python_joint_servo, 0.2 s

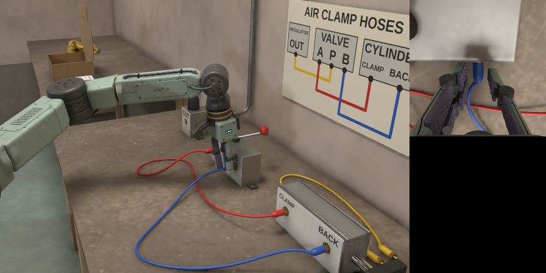R joints -53 99 85 80 -94 -89 -28, 835 126 62, 15 1 -99, 0 -100 0, 28. Torso joints 560. Base. Camera 371 -741 579, 38 83 -40, 91 -42 0
arm.servo_j([-0.927, 1.729, 1.479, 1.403, -1.637, -1.556, -0.492])
arm.gripper.move(0.028)
torso.move(0.560)
base.move(0.000, 0.000, 0.000)

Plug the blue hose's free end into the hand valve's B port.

arm.servo_j([-0.925, 1.731, 1.478, 1.398, -1.638, -1.559, -0.490])
arm.gripper.move(0.030)
